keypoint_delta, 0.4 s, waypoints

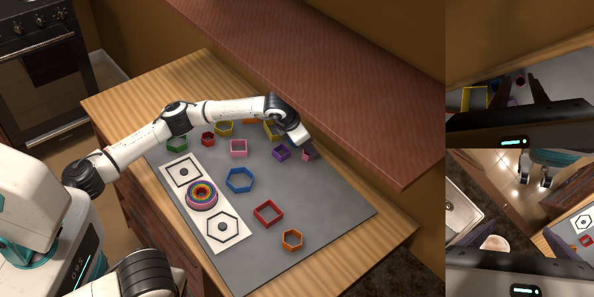R -94 738 207, 0 100 0, 21 0 98, 128. L 261 947 833, 48 85 19, 37 0 -93, 44. Base. Camera 1911, 0 75 66, 100 0 0

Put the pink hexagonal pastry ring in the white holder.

R500500500 L499526499494499513504499489 B500500500
